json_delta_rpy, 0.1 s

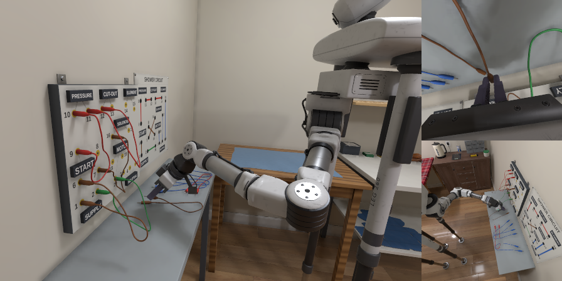R 806 33 857, 65 -11 -76, 17 98 1, 11. Base. Camera 615 773 1247, 0 -97 -24, -100 -1 6

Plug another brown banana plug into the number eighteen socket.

{"arm": {"position": {"x": -2.8, "y": 8.4, "z": 22.9}, "rotation": {"roll": 0.2, "pitch": 0.4, "yaw": 0.6}, "grip": 0.00}}
